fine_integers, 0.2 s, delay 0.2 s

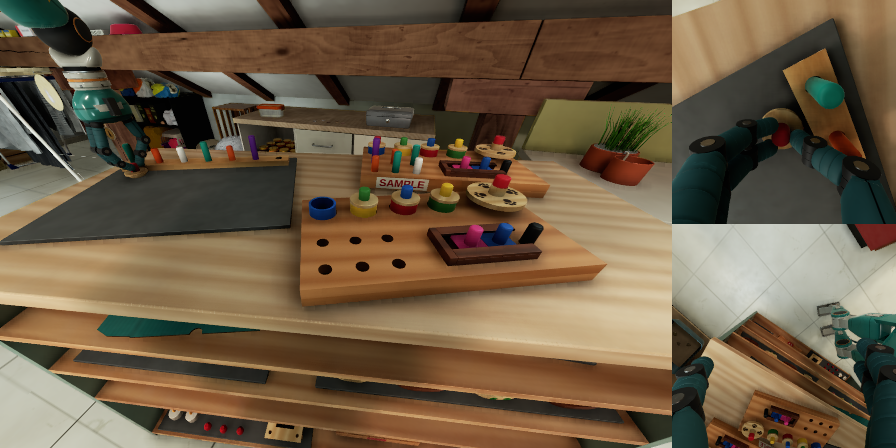R 360 -295 335, 0 1 -100, -98 21 0, 126, tips 0 -75 146, 12 74 147, -12 74 147. L 191 764 42, 0 0 -100, 93 37 0, 10, tips 0 14 146, 12 -13 147, -12 -13 147. Base. Head 46 36. Camera 169 63 238, 56 58 -59, 72 -70 0
35996,-29454,33517,-19777,24365,59,12610,0,-7489,14558,1152,7364,14674,-1151,7364,14674,19139,76365,4153,17577,26020,-66,963,0,1354,14571,1151,-1333,14675,-1152,-1307,14691,0,0,0,7996,6267

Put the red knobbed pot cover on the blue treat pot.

36016,-29430,33504,-19776,24368,59,12610,0,-7487,14560,1152,7360,14675,-1152,7360,14675,19409,75660,5635,17579,26020,-67,0,0,426,14234,1151,-668,14425,-1152,-547,14442,-13,-2,0,7982,6260
